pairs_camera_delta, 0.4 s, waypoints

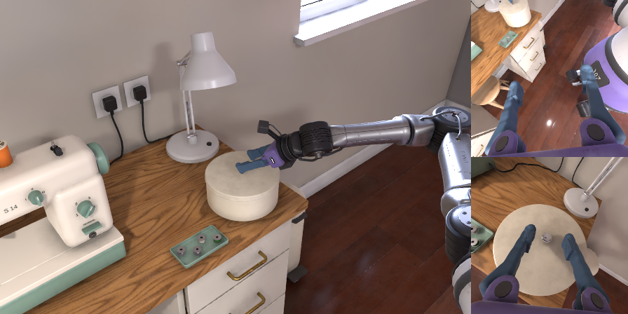R 33 10 1149, -72 24 65, 47 -53 71, 49. L 60 273 540, 22 7 97, 97 -3 -22, 100. Camera 1566, -1 -81 -59

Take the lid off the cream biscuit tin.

R: position x=-12 y=+12 z=+17 rotation rx=+0.1 ry=-0.1 rz=+0.2 grip=-3 | L: position x=+0 y=+0 z=+0
